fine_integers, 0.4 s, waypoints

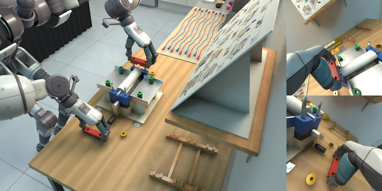R 668 -254 822, 1 0 -100, 100 1 1, 79, tips 21 8 153, 33 108 155, 9 108 154. L 700 92 978, -1 0 -100, -100 0 1, 80, tips 21 -9 154, 34 -109 155, 10 -109 155. Base. Camera 1121 -715 1607, -32 65 -68, 89 45 1
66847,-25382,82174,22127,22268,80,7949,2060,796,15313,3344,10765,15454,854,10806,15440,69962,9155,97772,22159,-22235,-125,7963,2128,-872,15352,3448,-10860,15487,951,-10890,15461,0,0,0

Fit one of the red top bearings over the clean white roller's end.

66832,-25376,82153,22255,22168,145,6534,2339,4298,14921,3200,8918,15346,820,9061,15216,69962,9155,96772,22225,-22172,49,6352,2338,-4276,14976,3270,-9114,15388,969,-9073,15228,-25,3,2
